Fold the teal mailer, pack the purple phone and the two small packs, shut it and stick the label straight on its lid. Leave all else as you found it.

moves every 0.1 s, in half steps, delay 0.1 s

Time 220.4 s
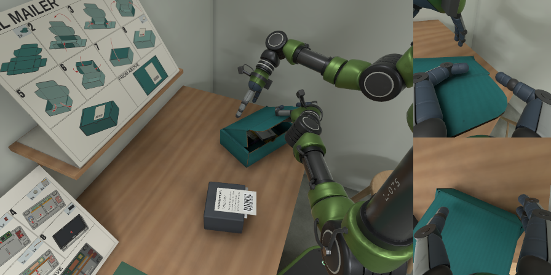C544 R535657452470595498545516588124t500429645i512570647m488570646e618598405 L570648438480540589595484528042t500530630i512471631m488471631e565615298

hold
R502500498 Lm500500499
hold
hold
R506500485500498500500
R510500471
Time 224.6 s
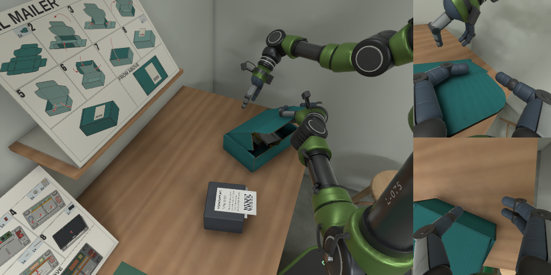C544 R538661466469595494542520589067t500457643i512541644m488541644e614587419 L572647436479538590595485528043t500530630i512471630m488470631e565615295

Rt500502500i500498499m500498499 L494538513524502517500i500500501
Rt500505499i500495499m500495499 L497540512528502520500
R500498498502500500500t500507499i500494499m500494499 L495540511528502520500
Ri500495499m500495499 L495534511526502517500
Rt500495500i500503500m500504500 L493528511522500515500
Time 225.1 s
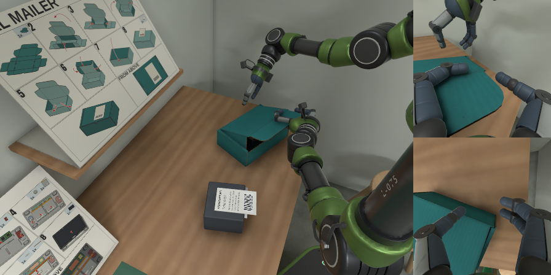C544 R538661469469595494543519588057t500463641i512538643m488537643e613584422 L570654440477521595596492525042t500530630i512471631m488471631e565615301

R507502491t500493499i500505498m500505498 L493520507517500512500
R512506483 L495512505
R512506483 L498504502505500505500
Rt500499500
hold
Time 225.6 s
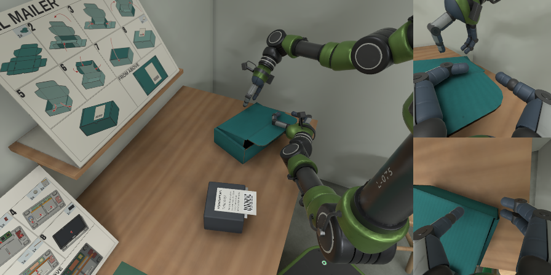C544 R540662467469595495543519589063t500459640i512540641m488540641e614587419 L569658442476510597597497525042t500530630i512471631m488471631e565615306

Lm500499500
hold
hold
R493500493509492505500 Lm500500499
R485502488517482512500 Li500499500m500500499
R482506486520478515500
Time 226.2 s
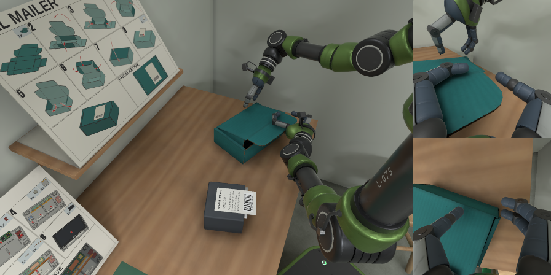C544 R539662467468595496541517590064t500459640i512540641m488540641e615588419 L569658442476509597597497525042t500530630i512471631m488471631e565615306

R483508488518478514500
R489516491513486510500
R495520493
R501520496 Li500501500
R502520496 Lm500499501
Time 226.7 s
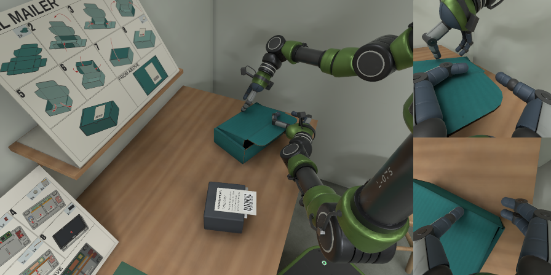C544 R536665465460592502529511595064t500459640i512540641m488540641e615590416 L569658442476509597597497525043t500530630i512470631m488471630e565615306

R502522496 L500500500
R502522496
R502522496
hold
Rt500501502 L502500496
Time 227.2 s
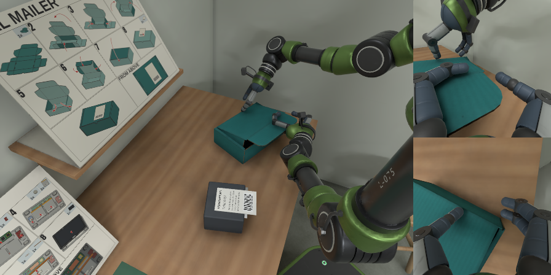C544 R536665465459591500528513595065t500458639i512540641m488540641e614588418 L569658442476509597597497524043t500530630i512471631m488471631e565615307

L507498491
L514498484
Rt500502502 L519496478
L523496475m500501500
Rt500503502 L524496473
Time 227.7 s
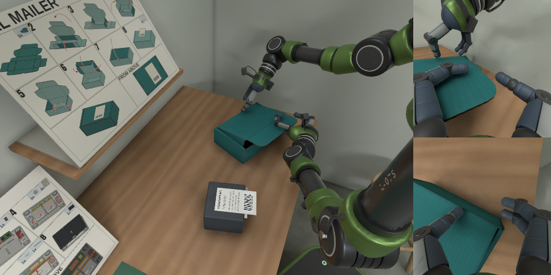C544 R536665466459591499528513595065t500458639i512540641m488540641e614588418 L572658439476509597597497524043t500530630i512471631m488470631e565615305

L517496480m500501499
Rt500503502
Rt500503502
hold
Rt500503502
hold
L502500496
R499522496507500495500 L505500491
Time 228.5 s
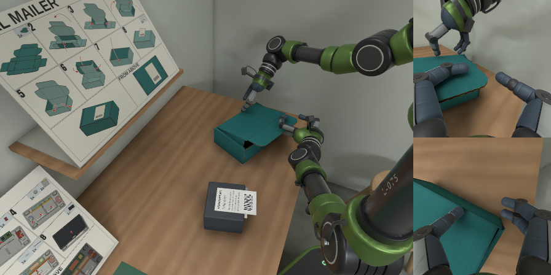C544 R536665465459591499528514595065t500458640i512540641m488540641e614587419 L574657436476509597597497524042t500530630i512471631m488471630e565615301

Rt500504502 L512498483
L519496478
R501520494 L523496475
R503518494 L526496471
R503516494 L526496469
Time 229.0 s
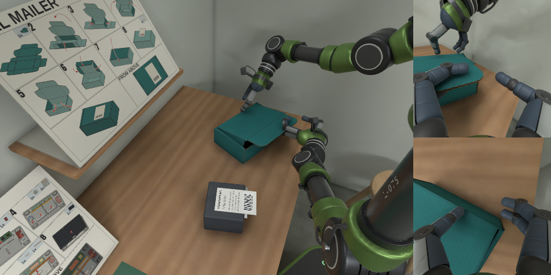C544 R536665466459591499528513595064t500459641i512540641m488540641e613587419 L577657433476509597597497524042t500530630i512471631m488471630e565615298

R503514494t500502501 L528496469
R503512494 L526496469
R502508496t500502500 L524496471
R502500496 L519496476
R502492496t500501500 L514498484
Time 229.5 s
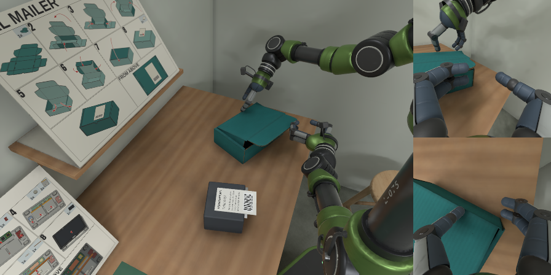C544 R536665465460592500528512595063t500460641i512540641m488540641e614588418 L583656427476509597597497524042t500530630i512471631m488471630e564615293

R502486496 L511498489
Rt500500499
hold
Rt500498499
hold
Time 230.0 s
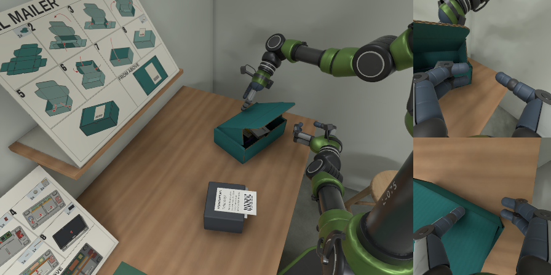C544 R536663465461592501528510595062t500461641i512540641m488540641e615590416 L585656425476509597597497524042t500530630i512471631m488471630e563614291

hold
R496492498498500502500t500496505i500504506m500504506 L500490498491500493500
R492486497496500501500t500488505i500508504m500509504 L498478498482498484500
R489480495492500503500t500483504i500520504m500518504 L496470498474496479500
R489480495492502501500t500475502i500520502m500525502 L494470497473496478500
